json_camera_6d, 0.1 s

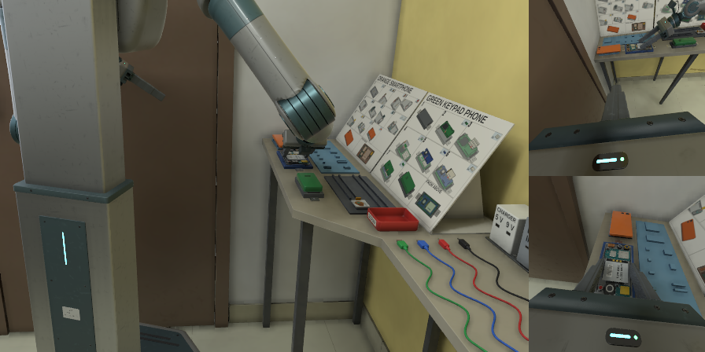R 104 -76 1570, -13 25 96, 99 2 13, 62. L -348 -268 1584, 77 52 37, 22 33 -92, 0. Base. Camera 470, 4 -94 -33
{"right": {"position": [0.104, -0.076, 1.570], "rotation": [-0.016, -0.968, 0.252, 0.992, 0.016, 0.127], "gripper": 0.062}, "left": {"position": [-0.348, -0.268, 1.584], "rotation": [0.595, -0.791, -0.141, 0.220, 0.329, -0.918], "gripper": 0.000}, "base": [0.000, 0.000, 0.000]}

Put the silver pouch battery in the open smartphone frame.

{"right": {"position": [0.104, -0.080, 1.568], "rotation": [-0.017, -0.968, 0.252, 0.992, 0.016, 0.127], "gripper": 0.062}, "left": {"position": [-0.348, -0.268, 1.584], "rotation": [0.595, -0.791, -0.141, 0.220, 0.329, -0.918], "gripper": 0.000}, "base": [0.000, 0.000, 0.000]}
